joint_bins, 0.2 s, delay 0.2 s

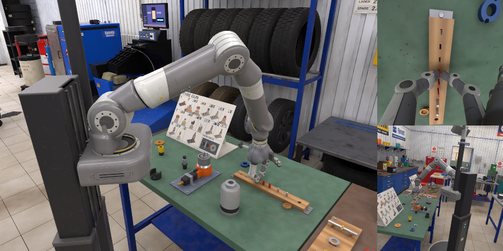R joints 4 59 29 97 -56 36 4, 615 191 48, 7 6 -100, 77 63 10, 0, tips 0 -13 176, 30 125 157, 0 11 178, -30 124 157. Torso joints 919. Base. Camera 229 -784 752, 8 91 -40, 100 -9 -2

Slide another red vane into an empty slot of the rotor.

129 126 129 129 129 129 127 0 128 129 128 128 123 132 128 127 128 128 124 131 128 128 128 128
